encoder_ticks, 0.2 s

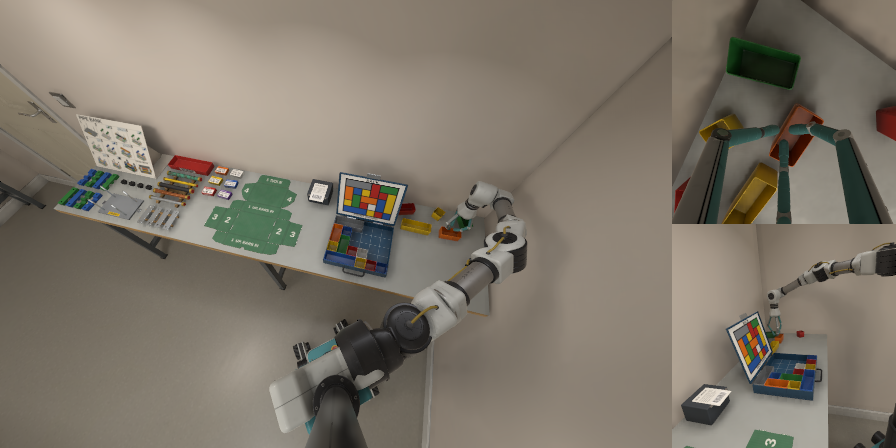R joints 84 86 -122 43 -60 65 -12, 315 -818 905, 0 0 -100, -79 62 0, 17, tips 0 -15 199, 13 8 199, -13 7 200. Torso joints 472. Base. Head -25 60. Camera 35 -43 1980, 45 -20 -87, -43 -90 -1
3004,3027,661,2534,1360,2783,1914,17,0,-15,199,13,8,199,-13,7,200,472,0,0,2048,1760,2734

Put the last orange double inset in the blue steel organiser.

2965,3011,650,2521,1407,2756,1900,17,0,-15,199,13,8,199,-13,7,200,472,0,0,2048,1761,2734
